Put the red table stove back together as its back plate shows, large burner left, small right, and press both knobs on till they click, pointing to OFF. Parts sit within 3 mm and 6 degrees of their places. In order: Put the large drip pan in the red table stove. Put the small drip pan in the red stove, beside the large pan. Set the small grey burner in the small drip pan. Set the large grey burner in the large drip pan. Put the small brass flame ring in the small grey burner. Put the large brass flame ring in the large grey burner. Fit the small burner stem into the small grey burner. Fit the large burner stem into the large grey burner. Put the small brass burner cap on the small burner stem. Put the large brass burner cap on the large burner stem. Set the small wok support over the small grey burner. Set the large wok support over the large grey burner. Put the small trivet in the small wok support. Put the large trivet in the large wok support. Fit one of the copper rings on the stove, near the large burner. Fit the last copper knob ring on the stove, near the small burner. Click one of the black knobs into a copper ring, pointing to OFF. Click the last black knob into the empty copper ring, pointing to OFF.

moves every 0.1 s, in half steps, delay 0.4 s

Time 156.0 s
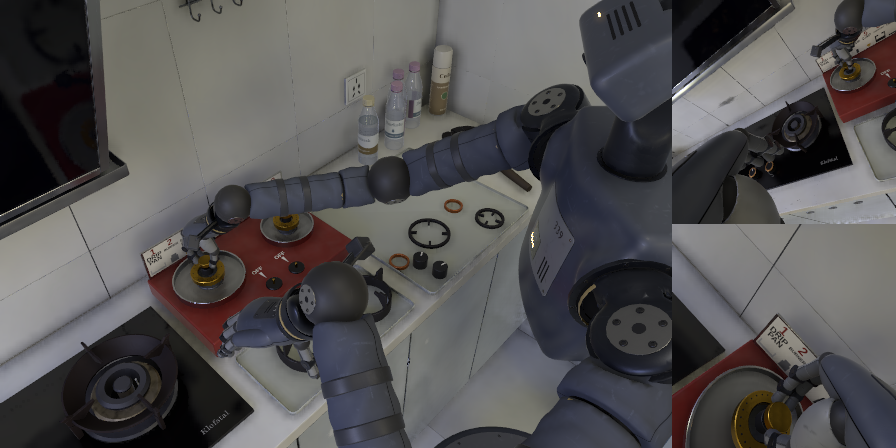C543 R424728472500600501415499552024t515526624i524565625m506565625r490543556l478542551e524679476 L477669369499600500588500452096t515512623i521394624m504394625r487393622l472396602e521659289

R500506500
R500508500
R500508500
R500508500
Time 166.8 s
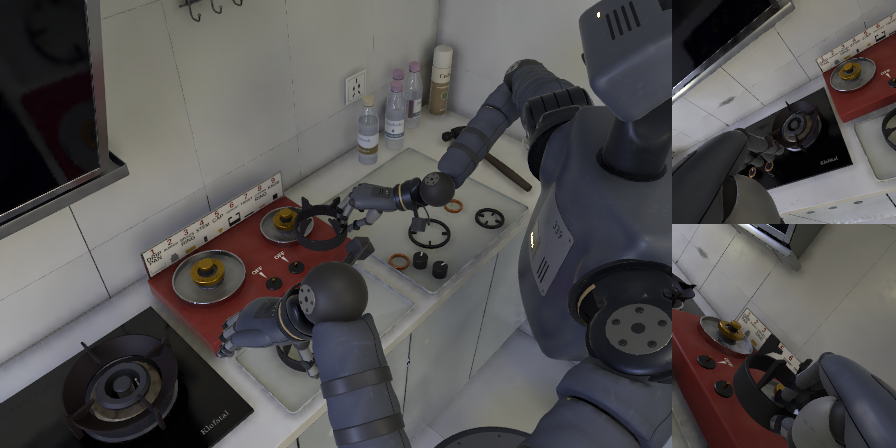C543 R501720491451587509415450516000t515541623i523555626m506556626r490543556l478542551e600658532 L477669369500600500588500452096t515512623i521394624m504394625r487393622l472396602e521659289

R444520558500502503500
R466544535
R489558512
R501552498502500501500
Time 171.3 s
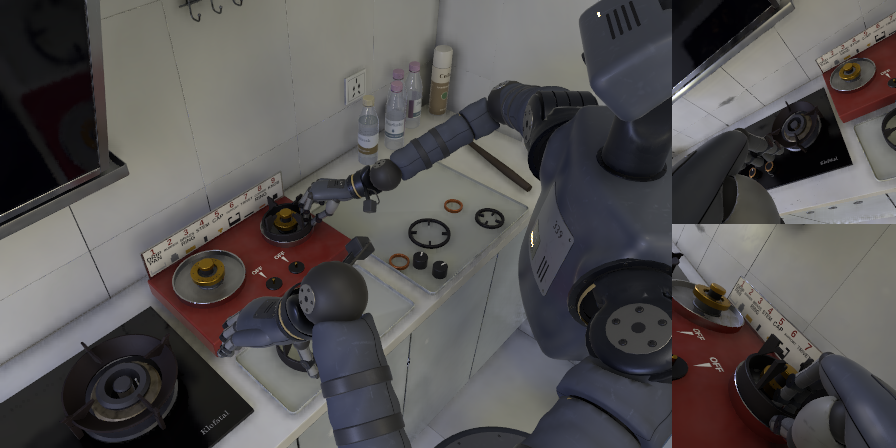C543 R480736512458591500410458514000t515541624i524554626m506555626r490543556l478542551e592668529 L477669369500600500588500452096t515512623i521394624m504394625r487393622l472396602e521659289

R500494500t500499500i501501500m500501500
Rt501498500i503501500m500502500
R500494500t500497500i501502500m500503500
R501494498t500497500i501504500m500504500
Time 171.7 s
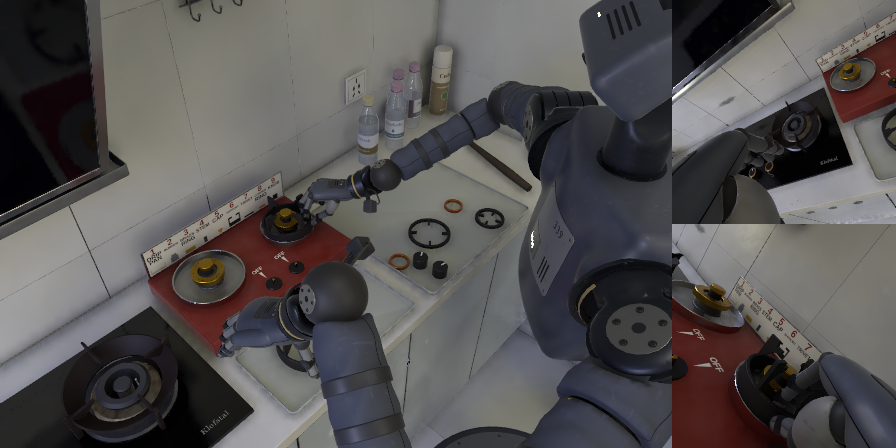C543 R480736512458591500410458513000t514540624i521555626m506555626r490543556l478542551e592669528 L477669369500600500588500452096t515512623i521394624m504394625r487393622l472396602e521659289

Rt500495500i500505500m500504500r500500503l500499501
Ri500504499m500503499r500499504l501498505
R500502500t500498500i499502499r500498507l500498504
Rl501498506
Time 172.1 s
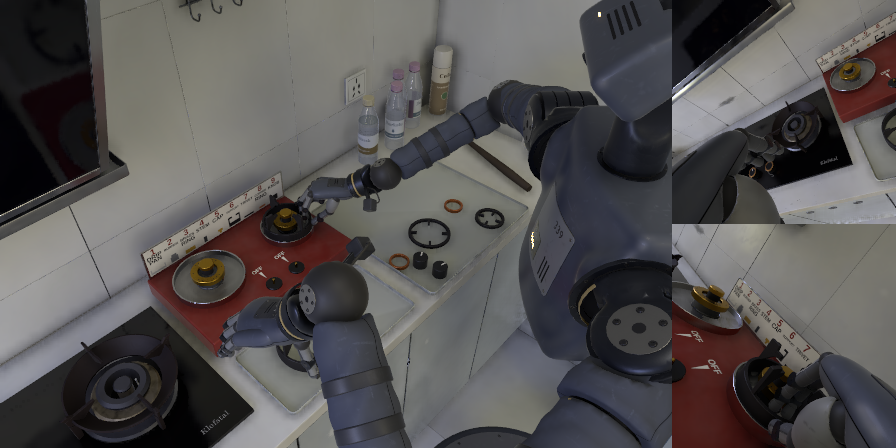C543 R480735512457590500410458514007t515536624i524557626m506558626r490543556l478542551e592668529 L477669369499600500588500452096t515512623i521394624m504394625r487393622l472396602e521659289

Rr500500503
Rr500500502l501500504
Rr500500502l500500502
R502500501
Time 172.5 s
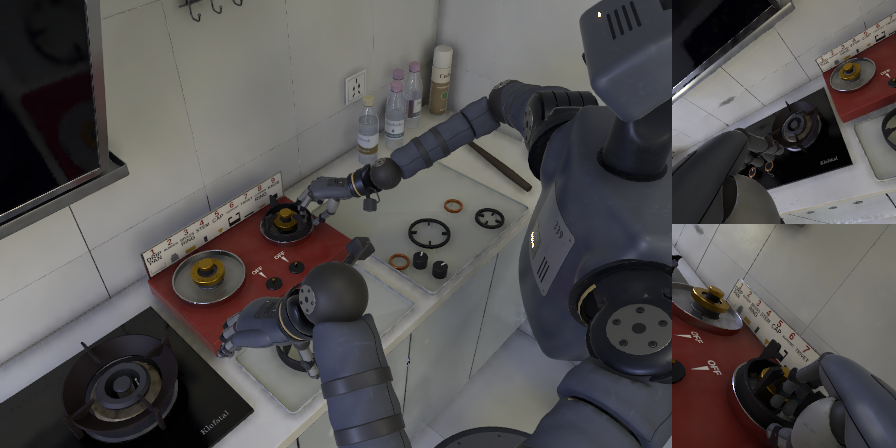C543 R480735512457590500411458514014t515532624i524562625m506562625r490541562l478540555e592668529 L477669369500600500588500452096t515512623i521394624m504394625r487393622l472396602e521659289

Rr500499501l500500501
Rr500499501
R500500500
hold
R500496500 L500496500
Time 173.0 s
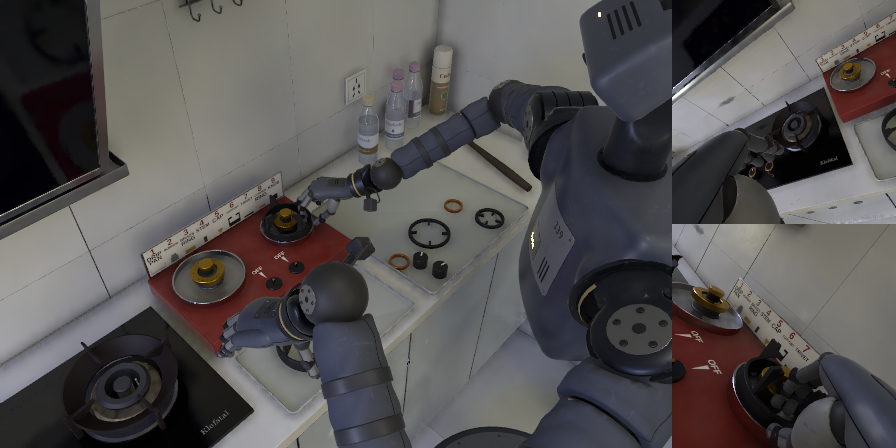C543 R480735512457590500410458514014t515532624i523562625m506562625r490541565l479539559e592668529 L477669368500600500588500452096t515512623i521394624m504394625r487393622l472396602e521659289

R500482500e496476502 L500482500e500482500
R500466500e496460502 L500466500e500464500
R500452500e498452503 L500452500e500454500
R501448498e499450504 L501448498e496454502
R500452500e500452503 L501452498e498458503
R500458500e500458500 L500458500e500460500
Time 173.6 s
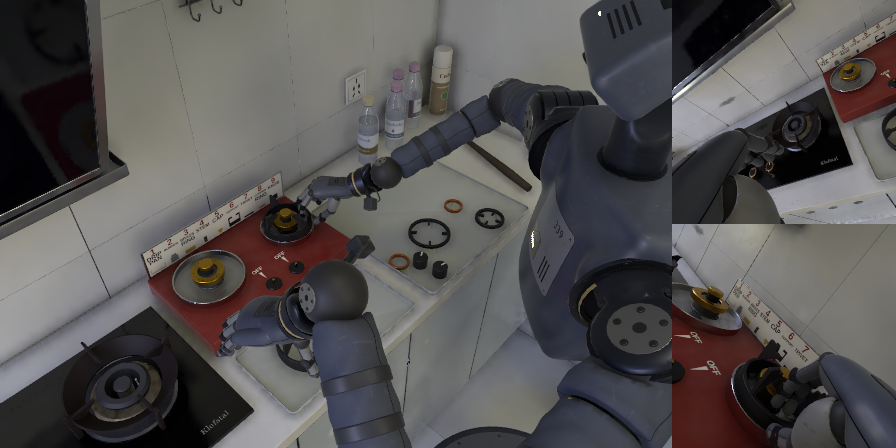C543 R480734513457590500410458514014t515532624i523562625m506562625r490540566l479539560e592666529 L477667369500600500588500452096t515512623i521394624m504394625r487393622l472396602e521657289

R500464500e501462498 L502464501e501460498
R500474500e501472496 L502474501e505466496
Rm500499500
hold
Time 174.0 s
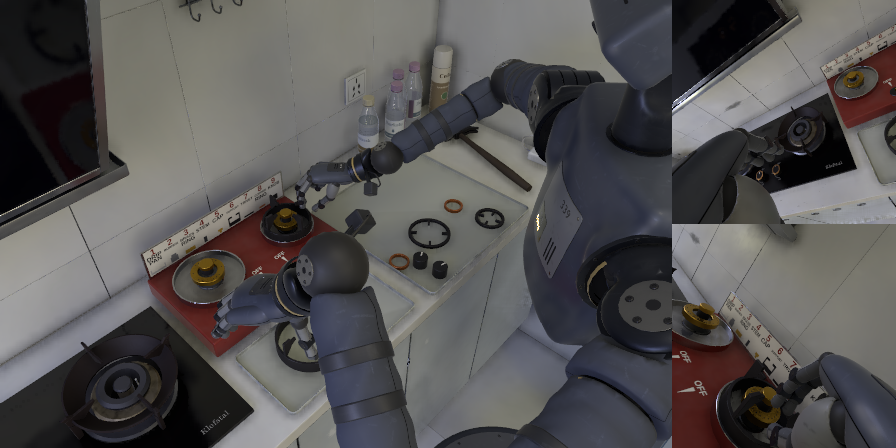C543 R480723512457590500411457514014t515532624i523562625m506562625r490540566l479539560e592655530 L477657368499600500588501452096t515512623i521394624m504394625r487393622l472396602e521647289

hold
R500498500
hold
R500492500i500499500
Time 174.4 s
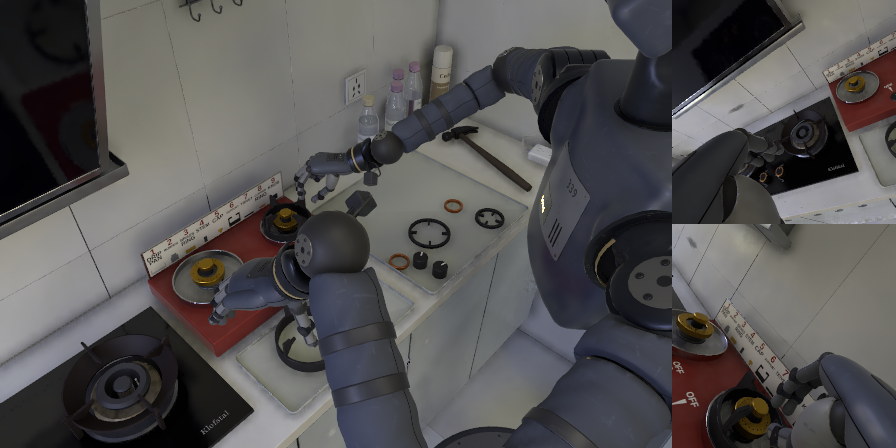C543 R480718513457590500411457514014t515532624i523562625m506562625r490540566l479539560e592650529 L477651369499600500588501452096t515512623i521394624m504394625r487393622l472396602e521641289

R498476499500504500500
R496464495501512498500
R492472491501522496500
R487486488501530496500
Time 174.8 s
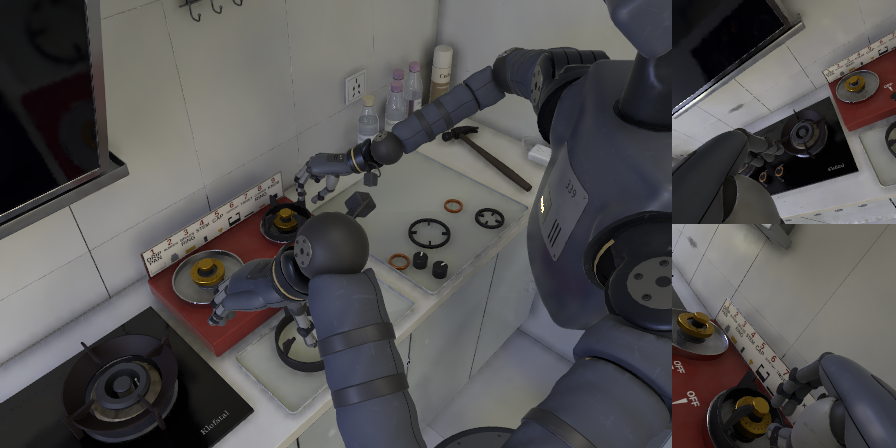C543 R480718513457590500410458514014t515532624i523562625m506561625r490540566l479539560e592650529 L477652369500600500588500452096t515512623i521394624m504394625r487393622l472396602e521641289

R485496486501534496500
R485498486499536494500
R487500488498536496500
R487502488500536497500
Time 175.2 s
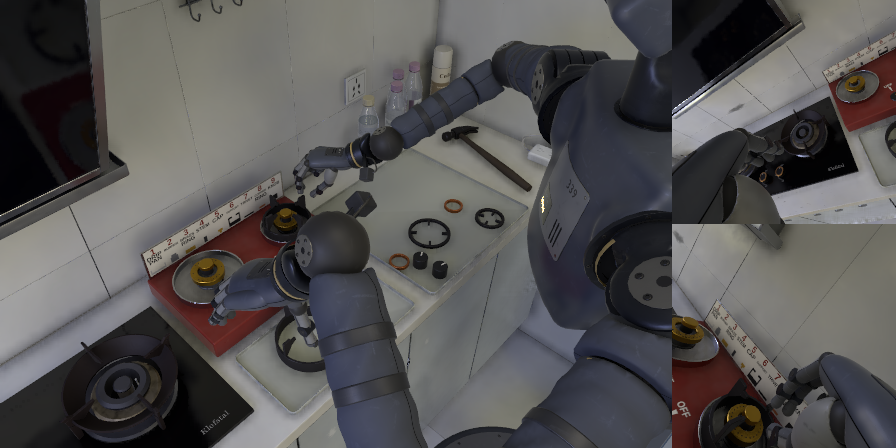C543 R479712512459591504411459521013t515532624i523561625m506561625r490540566l479539560e590647530 L477651369499600500588500452096t515512623i521394624m504394625r487393622l472396602e521641289

R487502488501536496500
R485502486499536494500e456546462
R485504486498536496500
R486504489498536496500
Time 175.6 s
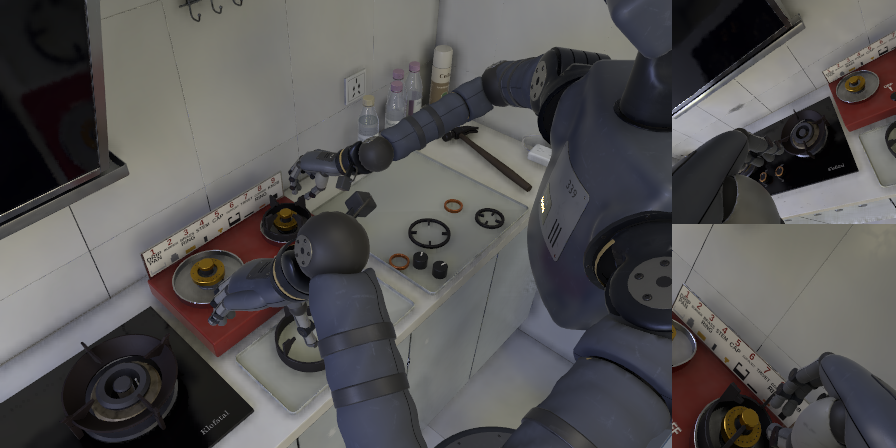C543 R477712509464592514419462544013t515532624i523561625m506561625r490540566l479539560e585657525 L477651369499600500588500452096t515512623i521394624m504394625r487393622l472396602e521641289

R486504489498534496500
R486504489498534496500
R487504488498536496500
R486504489498536496500
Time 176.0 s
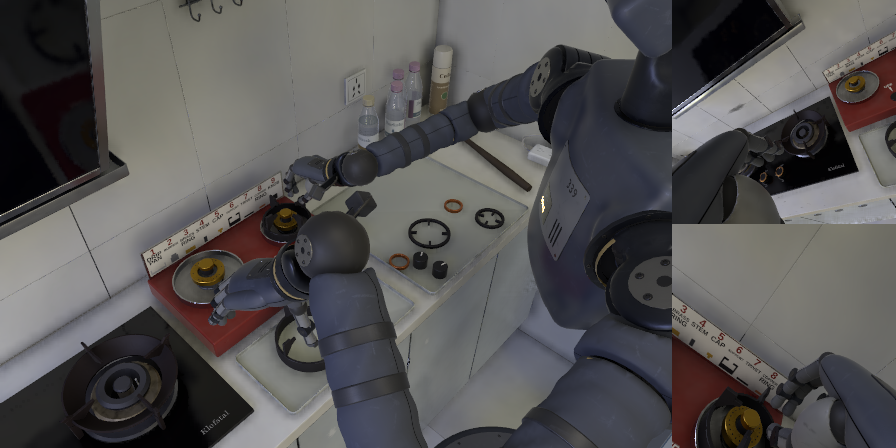C543 R474713507472593522432465564013t515532624i523561625m506561625r490540566l479539560e577667517 L477651369499600500588501452096t515512623i521394624m504394625r487393622l472396602e521641289

R484506488497536498500
R484506488497536498500
R486508489495534496500
R487508490495534496500
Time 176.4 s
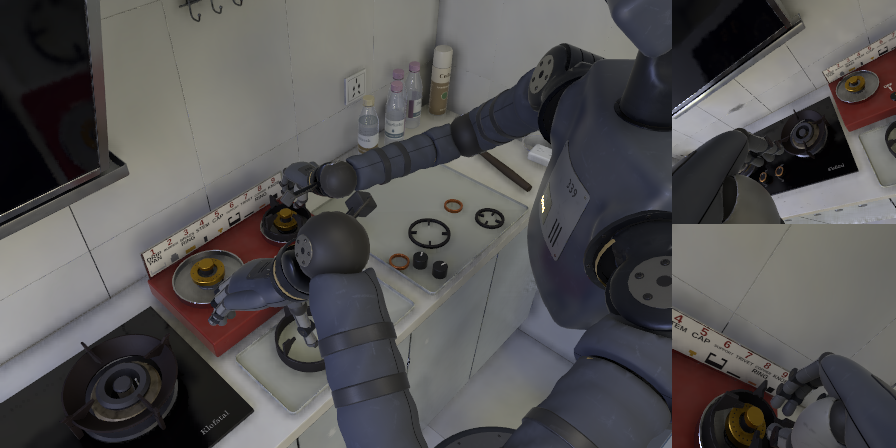C543 R471714505481595526450468581013t515532624i523561625m506561625r490540566l479539560e567675507 L477651369499600500588500452096t515512623i521394624m504394625r487393622l472396602e521641289

R486508489497536498500e448498456
R486510489497536498500
R484516491497534498500
R487518490496530499500
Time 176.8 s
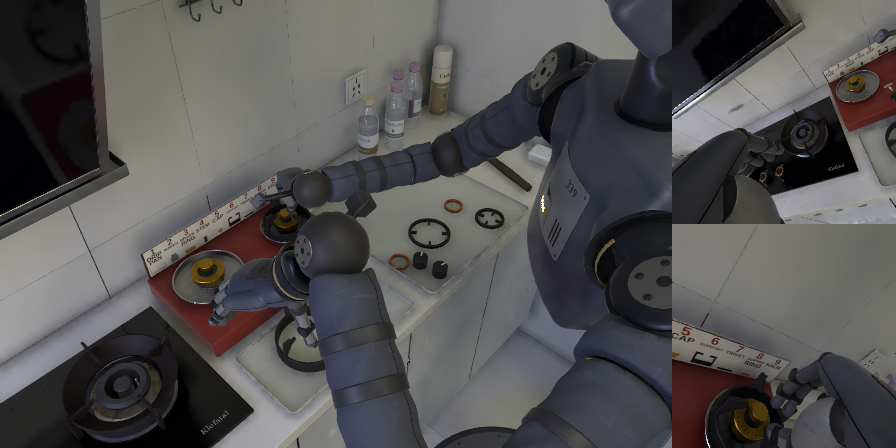C543 R468715502490596527472471592013t515532624i523561625m506561625r490540566l479539560e556679495 L477651369499600500588500452096t515512623i521394624m504394625r487393622l472396602e521641289

R495510494498518499500
hold
hold
hold
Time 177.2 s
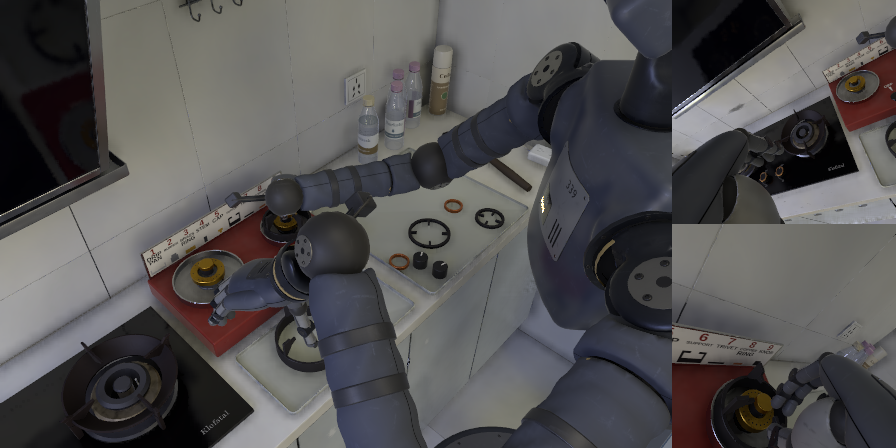C543 R465718500499597526497474597013t515532624i523561625m506561625r490540566l479539560e545678485 L477651369499600500588500452096t515512623i521394624m504394625r487393622l472396602e521641289

hold
R497512500 L498500499
R497524500
R500532500
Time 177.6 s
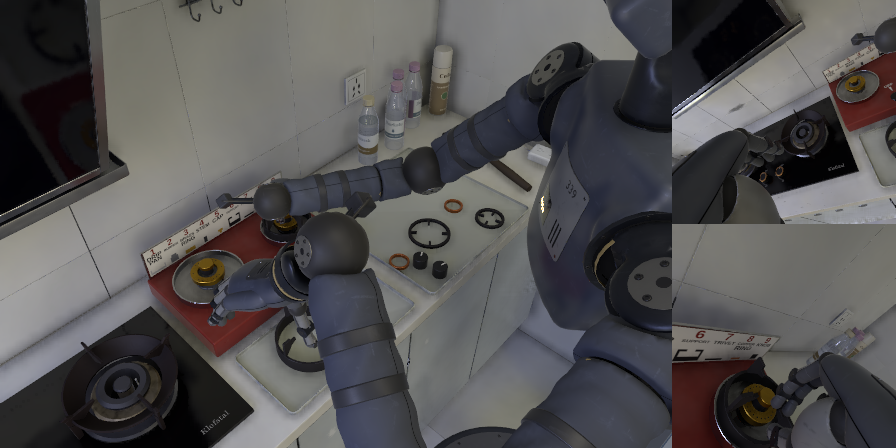C543 R465719499501597525505475597013t515532624i523561625m506561625r490540566l479539560e542678482 L477651369499600500588500452096t515512623i521394624m504394625r487393622l472396602e521641289

R500532500499502502500
R500534500
R500534500
R500534500
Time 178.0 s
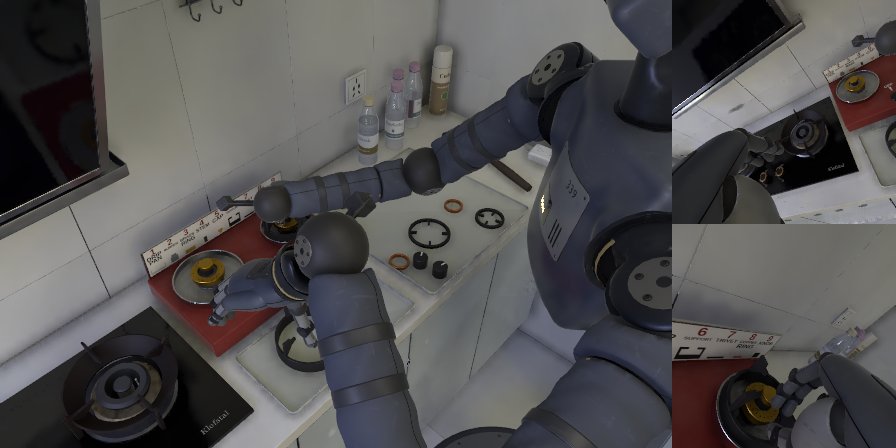C543 R465722499501597525504475597013t515532624i523561625m506561625r490540566l479539560e542678481 L477651368500600500588500452096t515512623i521394624m504394625r487393622l472396602e521641289

R498532499
R498530499
R500526500500502500500
R500516500
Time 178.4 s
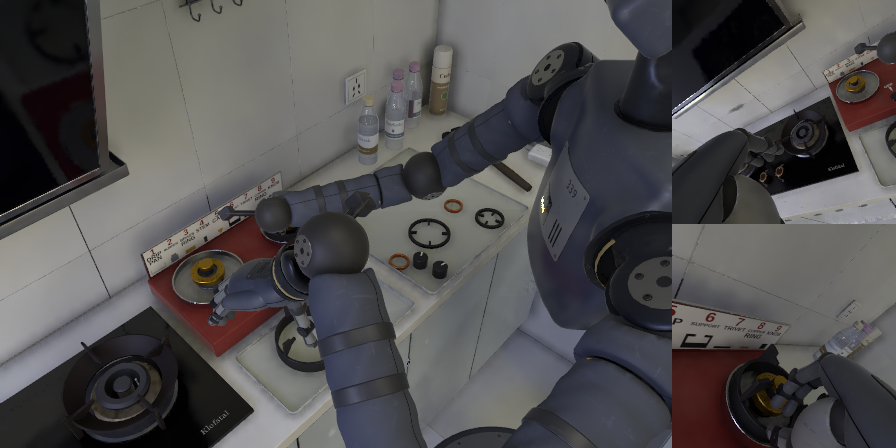C543 R465729499501597524506476597013t515532624i523561625m506561625r490540566l479539560e542679478 L477651369499600500588500452096t515512623i521394624m504394625r487393622l472396602e521641289

hold
hold
R502500501
hold
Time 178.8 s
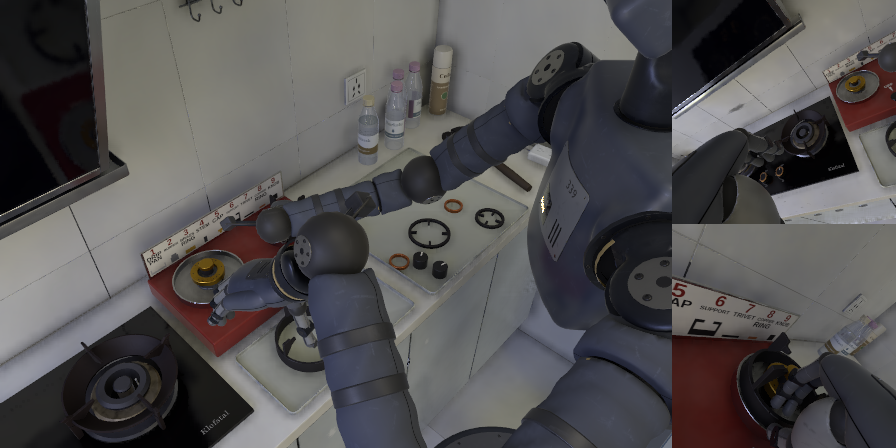C543 R464736499501597524506476597013t515532624i523561625m506561625r490540566l479539560e541679476 L477651368499600500588500452096t515512623i521394624m504394625r487393622l472396602e521641289

hold
R500500497
Rm501501501
R499500494
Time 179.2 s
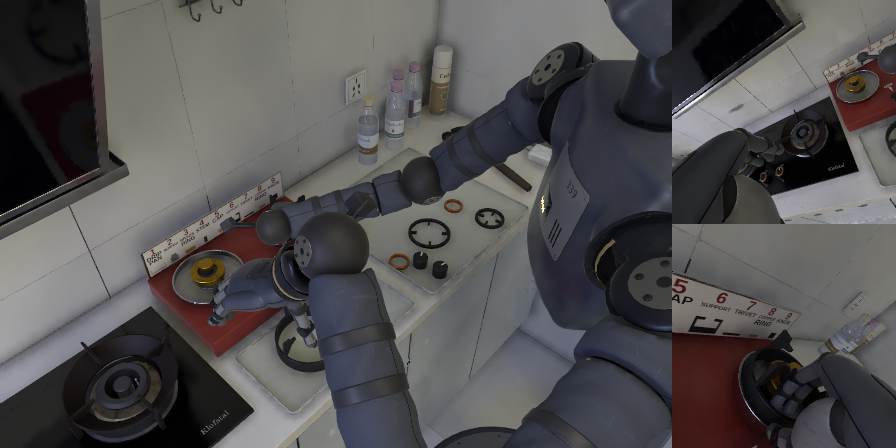C543 R464736499501597524506476597013t515532624i523561625m506560625r490540566l479539560e540679475 L477651368499600500588500452096t515512623i521394624m504394625r487393622l472396602e521641289

hold
hold
Rm499499499
R499500502
R500500503
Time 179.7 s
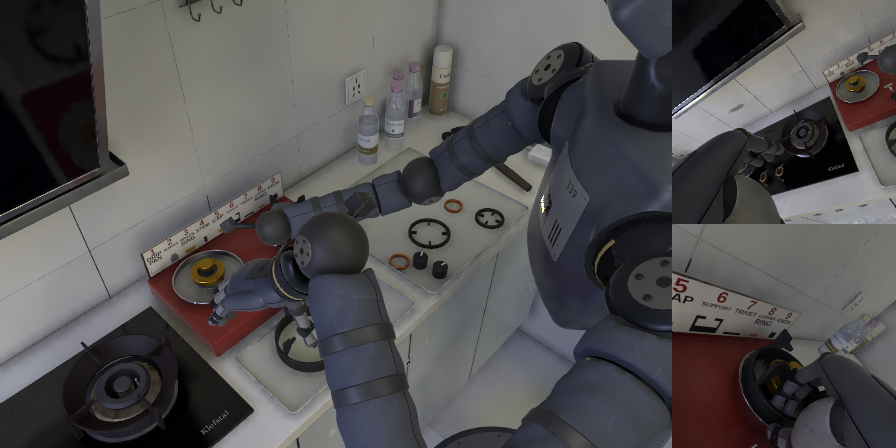C543 R464736499501597524506476597014t515532624i523561625m507561626r490540566l479539560e540679475 L477651368500600500588500452096t515512623i521394624m504394625r487393622l472396602e521641289

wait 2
R500500497
R499500494
R500500493
R500498493
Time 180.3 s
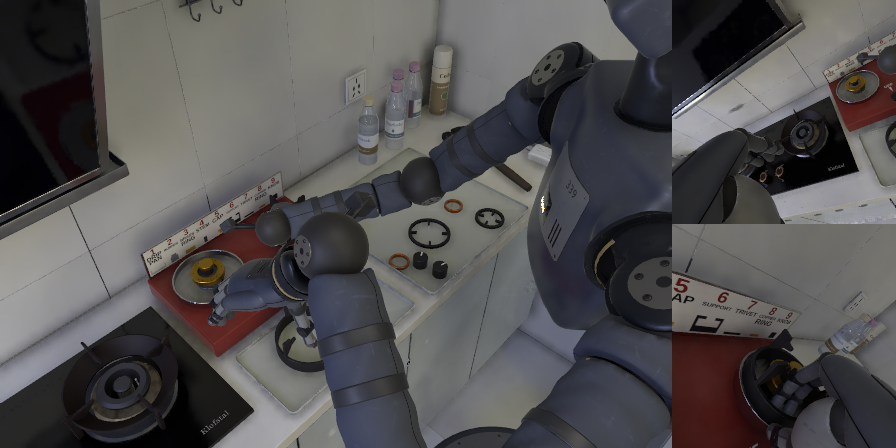C543 R464736499501597524506476597013t515532624i523561625m506561625r490540566l479539560e540679475 L477651368500600500588500452096t515512623i521394624m504394625r487393622l472396602e521641289

Rm500499500
hold
R500500503
hold
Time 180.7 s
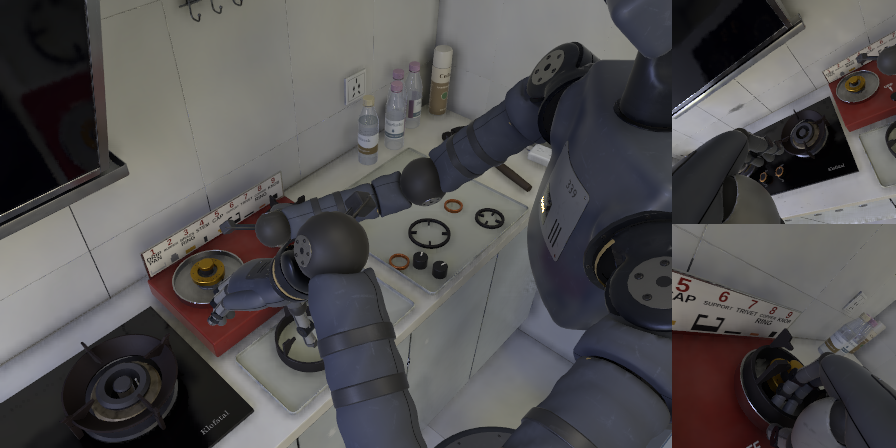C543 R464737498501597524506476597014t515532624i523561625m506561625r490540566l479539560e540679475 L477651369500600500588500452096t515512623i521394624m504394625r487393622l472396602e521641289

R500500503
R500500503
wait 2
R500484500
R500466500
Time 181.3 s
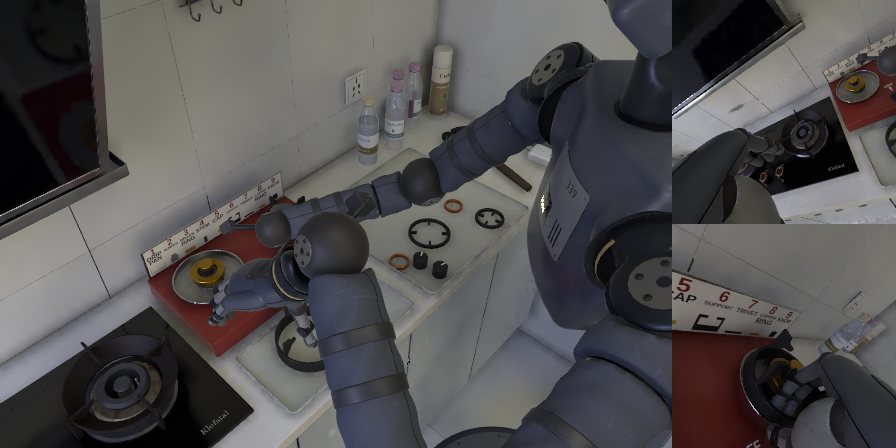C543 R464736498501597524506476597013t515532624i523561625m506561625r490540566l479539560e540679475 L477651368500600500588500452096t515512623i521394624m504394625r487393622l472396602e521641289

R500446500
R502434501e502490527
R502438501
R500452500
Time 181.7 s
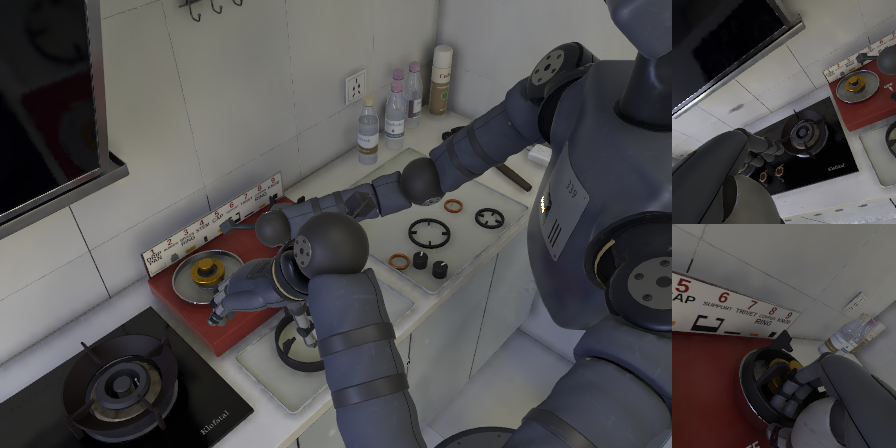C543 R464735498501597524506476597013t515532624i523561625m506561625r490540566l479539560e540679475 L477651368500600500588500452096t515512623i521394624m504394625r487393622l472396602e521641289

R500474500
R498490499
hold
hold
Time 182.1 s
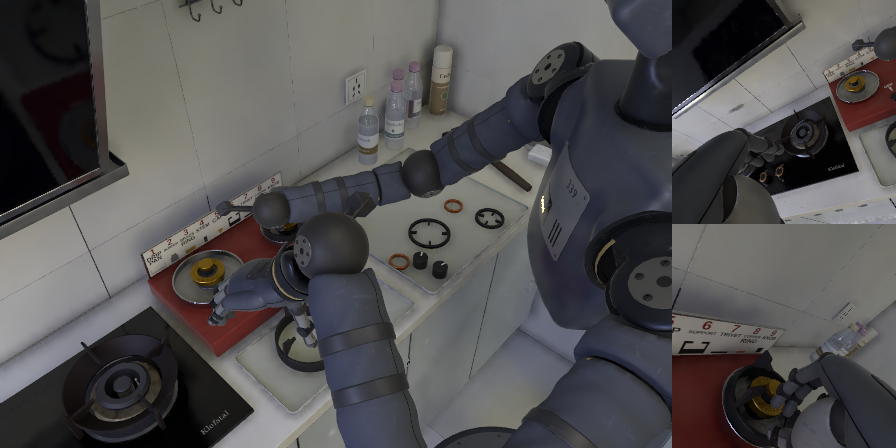C543 R464723498501597524506476597013t515532624i523561625m506561625r490540566l479539560e541678480 L477651368500600500588500452096t515512623i521394624m504394625r487393622l472396602e521641289

hold
Rt500496501i500506502m500497498
Rt500482503i499521503m499487485
Rt500467501i498535501m499482467
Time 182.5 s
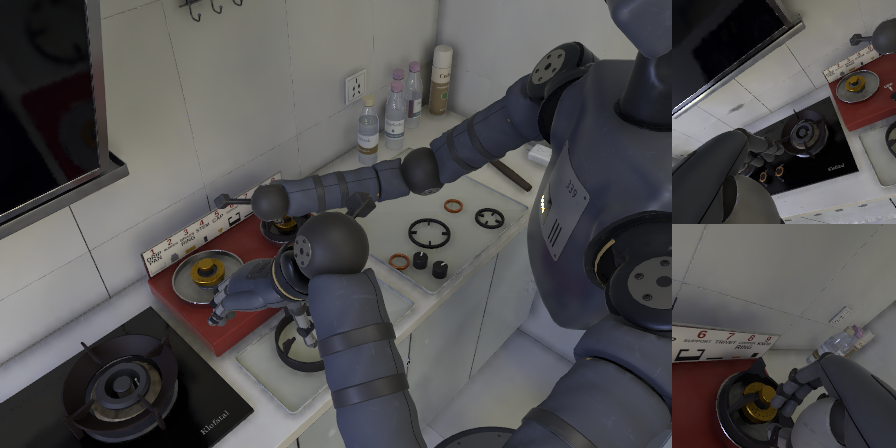C543 R464719498501597524506476597013t515532624i523561625m506561625r490540566l479539560e541677480 L477651368500600500588500452096t515512623i521394624m504394625r487393622l472396602e521641289

Rt501462498i495536497m500488458
Rt500471496i494525495m501497467
Ri494512497m501501482
Rt500494498m501500493
hold
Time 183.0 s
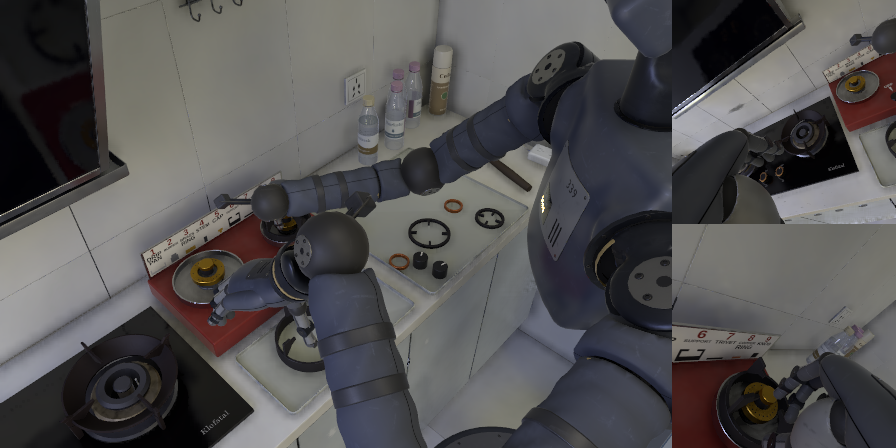C543 R464719498501597524506476597032t515517627i523581628m505547609r490540566l479539560e541677480 L477651368500600500588500452096t515512623i521394624m504394625r487393622l472396602e521641289

R501498498500498500500t500503501i499496501
R502488487497494500500t500512501i499489501
R506478469497488500500t500517501i499488501
R509488444496480499500i500490500
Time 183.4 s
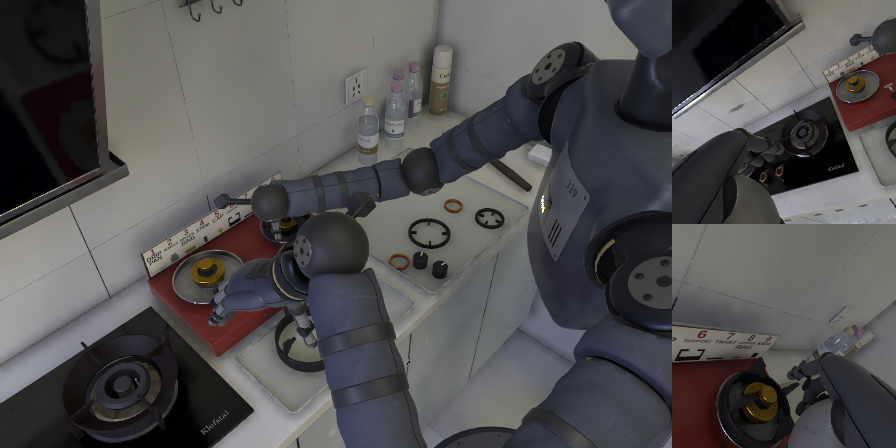C543 R464719498501597524506476597072t515488623i516606624m506544576r490540566l479539560e541677480 L477651368500600500588500452096t515512623i521394624m504394625r487393622l472396602e521641289

R514506425493472500500t500511500i500490500
R518516416491468498500i500489500
R521520416491468498500t500507500
R525522416491468498500t500505500i500497500e530520497
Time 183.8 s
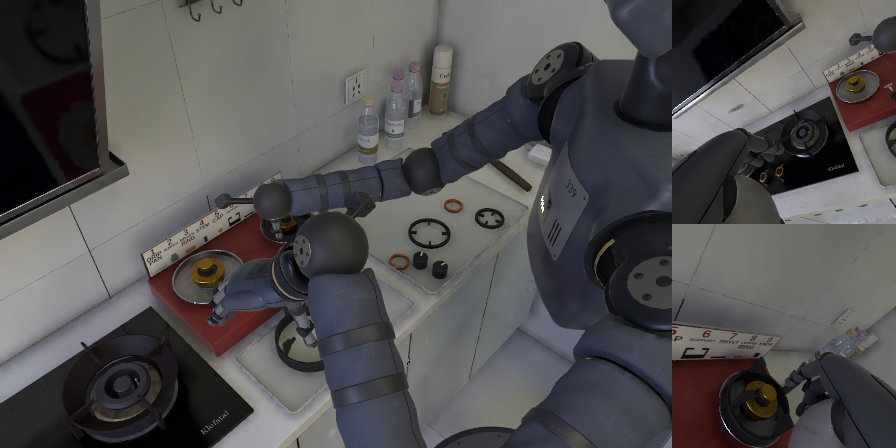C543 R465717495500597523502477597055t515499625i515594626m507543575r490540566l479539560e542678481 L477651369500600500588500452096t515512623i521394624m504394625r487393622l472396602e521641289

R530522417491468498500t500501500i500499500e528518499
R532522417491468496500t501509500i501490499m500500498r500500499l500500499
R536522415491468496500t500501500i500499500m500500499r499500500l501500500
R540522413491466496500t501510499i501491499m500500499r500500499l500500499
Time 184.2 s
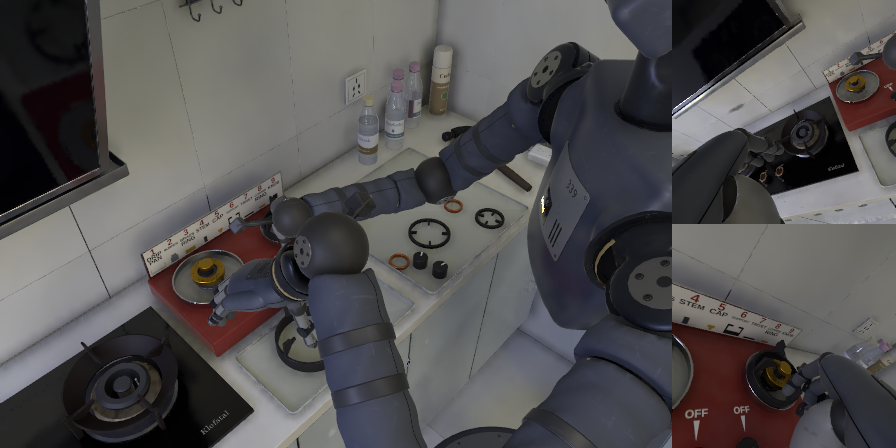C543 R468719478496598517480482596038t515510624i515582626m507543575r490540566l479539560e548683479 L477651368500600500588500452096t515512623i521394624m504394625r487393622l472396602e521641289

R545522414492468497500t500497500i500505500m500500501r500500501l500500501
R548522413492468497500e526514492
R551522416492468494500
R552526421493470492500
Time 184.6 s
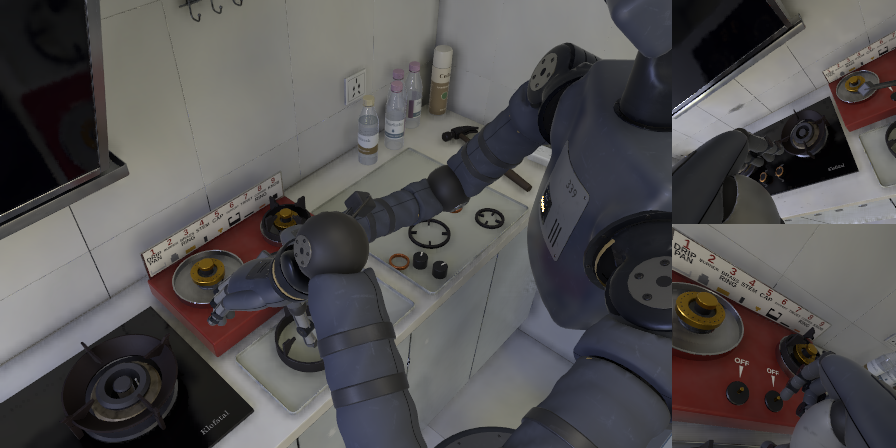C543 R475724459495599510457489590028t515516624i515576625m507543573r490540565l479539559e554687478 L477651369500600500588500452096t515512623i521394624m504394625r487393622l472396602e521641289

R547528428494474495500
R535530446495480496500l500500499
R521528468497488498500
R511518488
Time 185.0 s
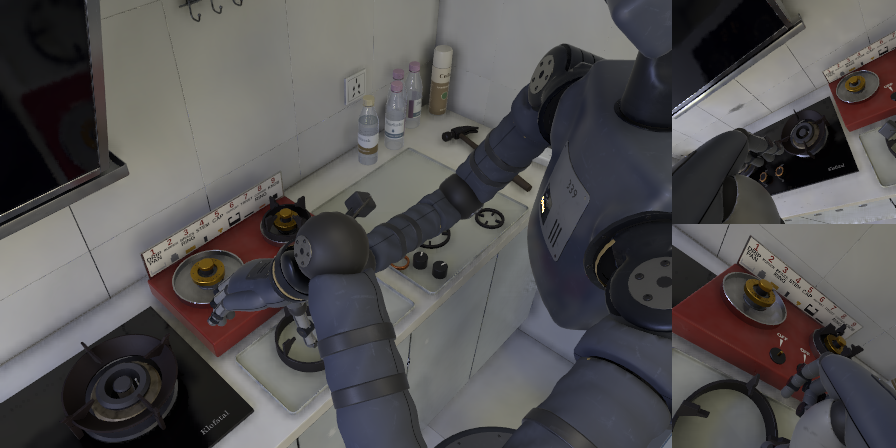C543 R485729440497600504437495577032t515514624i515580625m507543574r490540566l478539560e561691476 L477651368500600500588500452096t515512623i521394624m504394625r487393622l472396602e521641289

hold
R500500500
hold
R500500500
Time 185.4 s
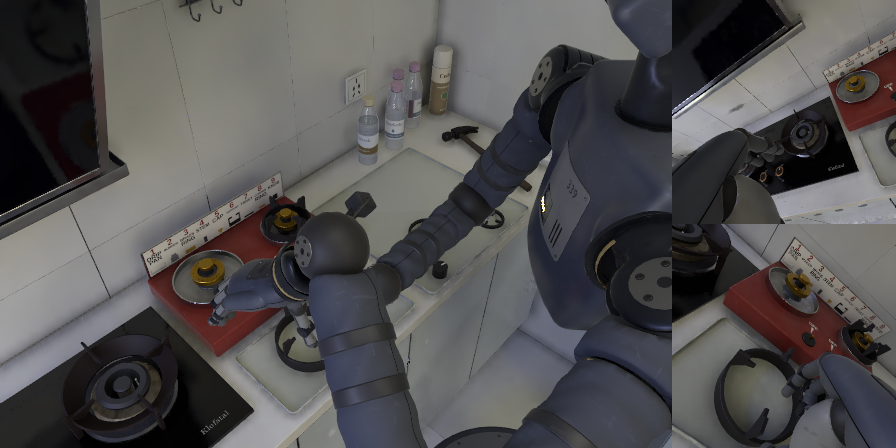C543 R493735429500600500426499567034t515513624i515580625m507543574r490540566l478539560e565693473 L477651368499600500588500452096t515512623i521394624m504394625r487393622l472396602e521641289

R499510502
R498522503
R499534502
R500540500e500500500
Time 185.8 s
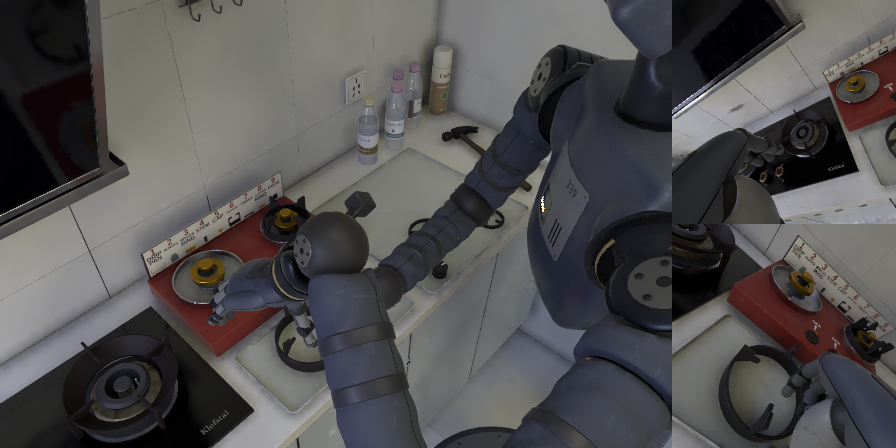C543 R494736428500600500425500567034t515513624i515580625m507543574r490540566l478539559e565693473 L477651368500600500588500452096t515512623i521394624m504394625r487393622l472396602e521641289

R500536500
R500528500
R503516500
hold
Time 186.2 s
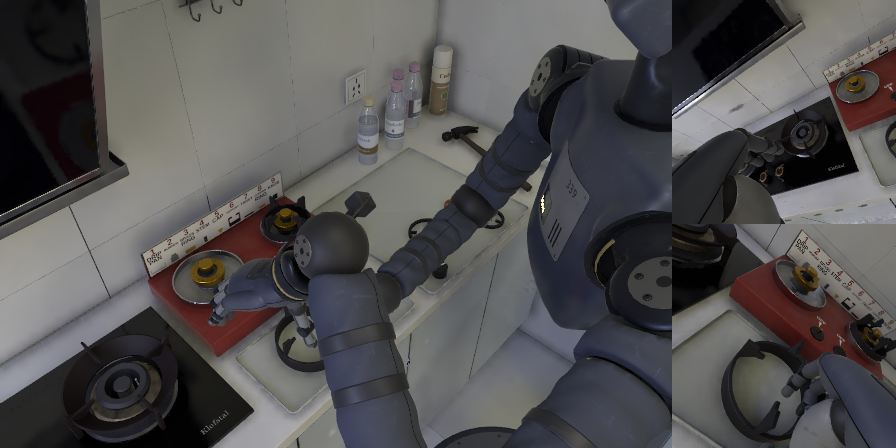C543 R494741428500600500425500567034t515513624i515580625m507543574r490540566l478539559e566693473 L477651369500600500588500452096t515512623i521394624m504394625r487393622l472396602e521641289

hold
hold
Rt500505500i500495500
hold
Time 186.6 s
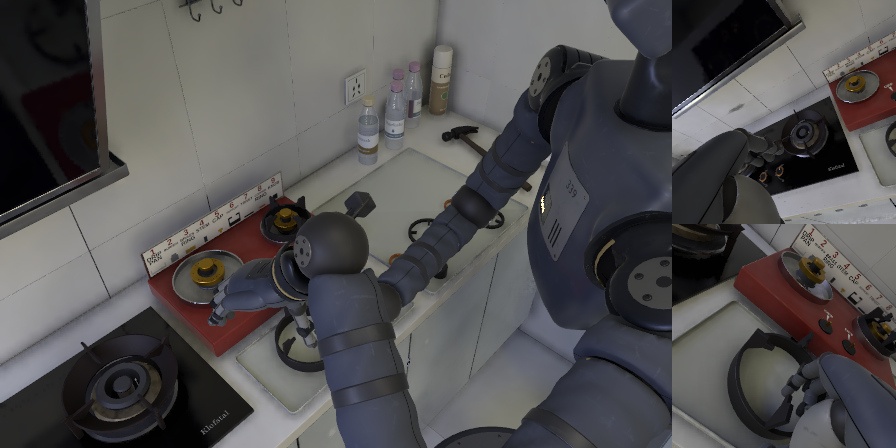C543 R494746428500600500426500567034t515513624i515580625m507543574r490540566l478539559e566694472 L477651368500600500588500452096t515512623i521394624m504394625r487393622l472396602e521641289

Rt500505500i500495500
Rt500504500i500495500
Rt500504500i500495500
Rt500504500i500495500
Rt500504500i500495500
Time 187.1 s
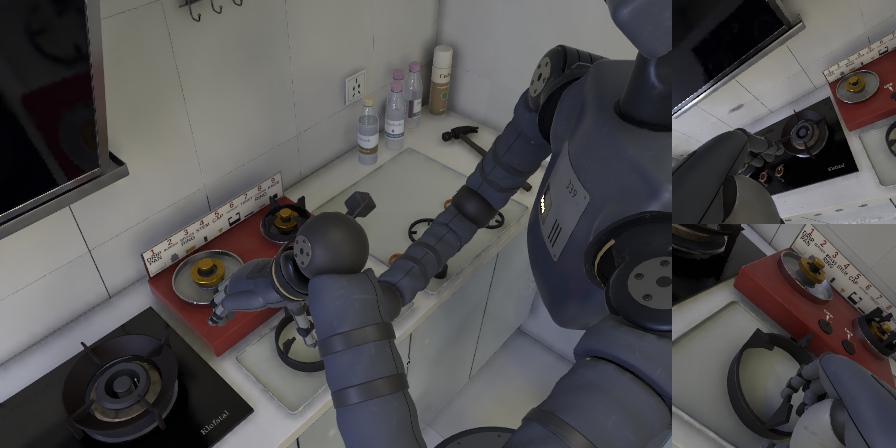C543 R494746428500600500426500567028t515517624i515576625m507543574r490540566l478539559e566694472 L477651368500600500588500452096t515512623i521394624m504394625r487393622l472396602e521641289

Rt500504500i500495500
Rt500505500i500495500
R500500500t500505500i500501500
Rt500505500i500501500
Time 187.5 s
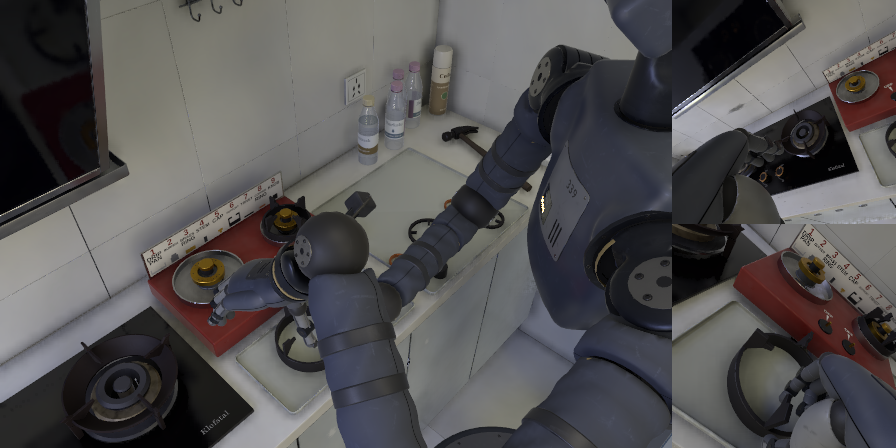C543 R494746428500600500426500567021t515521625i515571625m507543574r490540566l478539559e566694472 L477651368500600500588500452096t515512623i521394624m504394625r487393622l472396602e521641289

Rt500505500
Rt500505500
Rt499500500i500499500
Rt500507498i501491498m500500499r500500499
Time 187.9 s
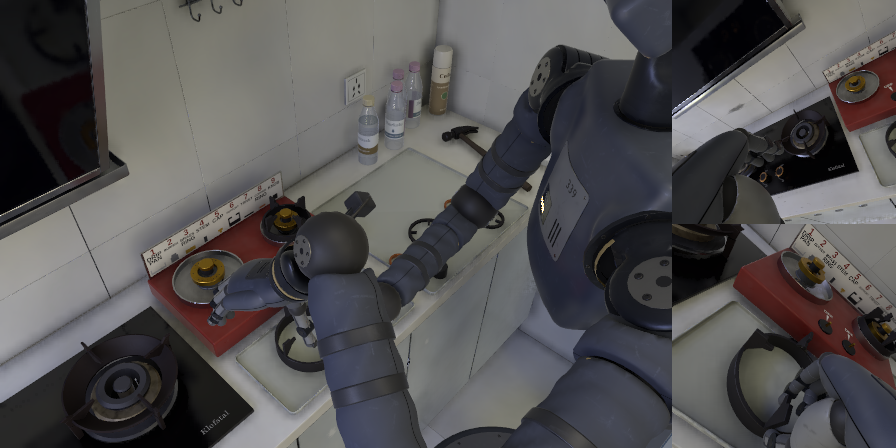C543 R494746428500600500426500567014t515527625i515569626m507543574r490540566l478539559e566694472 L477651369500600500588500452096t515512623i521394624m504394625r487393622l472396602e521641289

Rt501515495i502483495m500500497r500500497l501500497
Rt502521492i503478493
Ri503481494m500500497r500500497
Rt502520493i502482495m500500497r500500497l501501497
Rm500500497r500500497
Rm500500497r500500497
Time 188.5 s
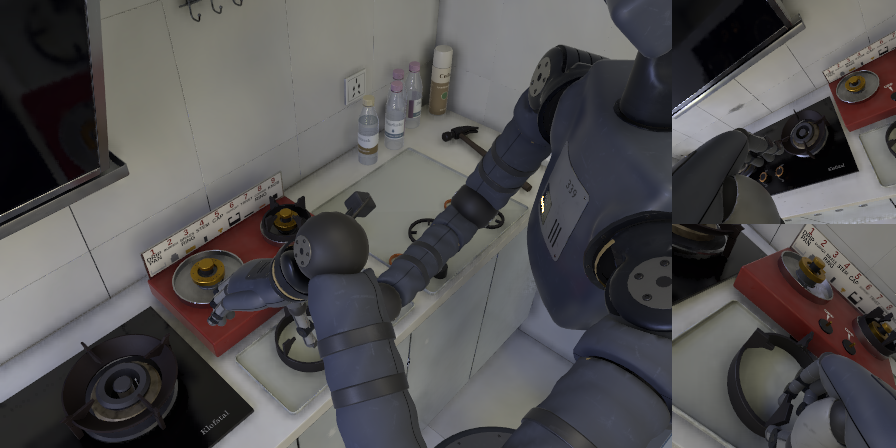C543 R494747428500600500425500567009t515531624i516566625m507543573r490540564l479539558e566694472 L477651369500600500588500452096t515512623i521394624m504394625r487393622l472396602e521641289

Rm500500497r500500497l500500498
hold
Rm500500497r500501497l500500498
R500496500
